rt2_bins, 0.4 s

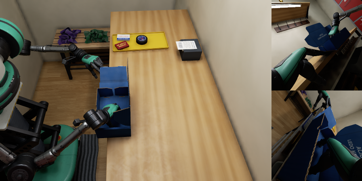R 565 -100 877, 39 0 -92, 8 100 3, 92, tips 15 -7 124, 24 100 125, 6 100 126, -10 40 66, -21 39 59. L 473 198 883, 54 -50 -68, -50 46 -74, 96, tips 15 10 123, 24 -105 125, 6 -104 126, -10 -40 66, -21 -39 60. Base. Camera 635 -650 1775, 3 63 -78, 100 -5 0

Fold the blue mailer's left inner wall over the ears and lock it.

0 128 128 128 128 128 128 53 128 128 128 128 128 128 128 128 128 128 128 128 128 128 128 129 107 155 138 139 145 0 128 128 128 128 128 128 128 128 128 128 128 128 128 128 128 128 128 128
